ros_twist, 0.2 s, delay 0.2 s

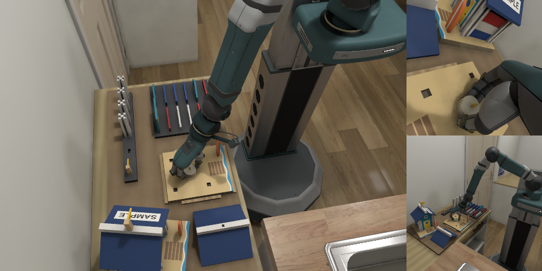R 303 -495 910, -4 5 -100, 43 -90 -7, 32, tips 15 22 125, 21 69 125, 4 68 126. Base. Camera 733 -542 1741, -54 11 -83, 19 98 1

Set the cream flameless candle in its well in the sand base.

twist: {linear: {x: 0.000, y: 0.000, z: 0.000}, angular: {x: 0.00, y: 0.00, z: 0.00}}
gripper: {position: 0.052}
thumb: {thumb_x: 0.000, thumb_y: 0.000, thumb_z: 0.000}
index: {index_x: 0.000, index_y: 0.027, index_z: 0.001}
middle: {middle_x: 0.000, middle_y: 0.026, middle_z: -0.004}
cmd_vel: {linear: {x: 0.000, y: 0.000}, angular: {z: 0.00}}
